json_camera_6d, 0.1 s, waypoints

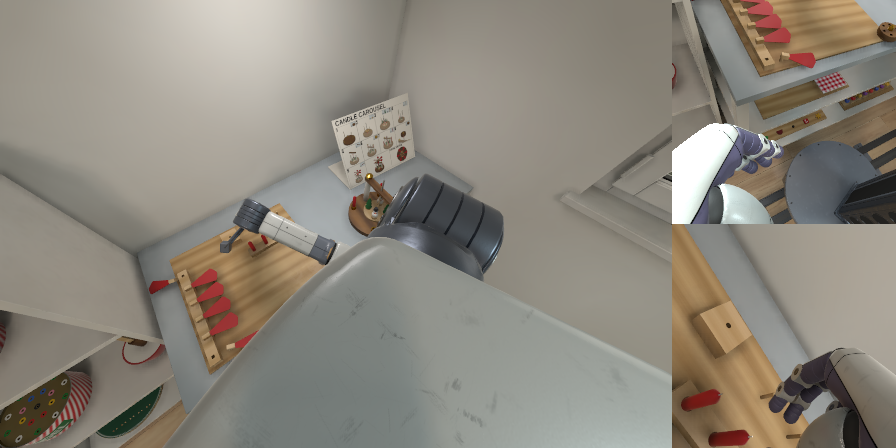R -268 13 769, 16 38 91, -78 -51 35, 28, tips 15 25 124, 24 69 126, 6 68 125, -10 40 66, -21 39 60. L -262 542 248, 68 42 61, 41 47 -78, 96, tips 15 12 123, 21 -106 124, 4 -106 125, -13 -107 122, -28 -104 102. Base. Head -58 55. Camera 1521, 0 -57 -82
{"right": {"position": [-0.268, 0.013, 0.769], "rotation": [-0.600, 0.770, -0.216, -0.783, -0.511, 0.354], "gripper": 0.028, "thumb": [0.015, 0.025, 0.124], "index": [0.024, 0.069, 0.126], "middle": [0.006, 0.068, 0.125], "ring": [-0.010, 0.040, 0.066], "little": [-0.021, 0.039, 0.060]}, "left": {"position": [-0.262, 0.542, 0.248], "rotation": [0.611, -0.778, -0.148, 0.410, 0.471, -0.781], "gripper": 0.096, "thumb": [0.015, 0.012, 0.123], "index": [0.021, -0.106, 0.124], "middle": [0.004, -0.106, 0.125], "ring": [-0.013, -0.107, 0.122], "little": [-0.028, -0.104, 0.102]}, "base": [0.000, 0.000, 0.000], "head": [-1.013, 0.958]}

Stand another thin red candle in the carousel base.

{"right": {"position": [-0.267, 0.020, 0.779], "rotation": [-0.600, 0.770, -0.217, -0.784, -0.511, 0.354], "gripper": 0.028, "thumb": [0.015, 0.026, 0.124], "index": [0.024, 0.069, 0.126], "middle": [0.006, 0.069, 0.125], "ring": [-0.010, 0.041, 0.065], "little": [-0.021, 0.039, 0.060]}, "left": {"position": [-0.263, 0.542, 0.248], "rotation": [0.611, -0.777, -0.150, 0.411, 0.474, -0.779], "gripper": 0.096, "thumb": [0.015, 0.012, 0.123], "index": [0.021, -0.106, 0.124], "middle": [0.004, -0.106, 0.125], "ring": [-0.013, -0.107, 0.122], "little": [-0.028, -0.104, 0.102]}, "base": [0.000, 0.000, 0.000], "head": [-1.011, 0.958]}
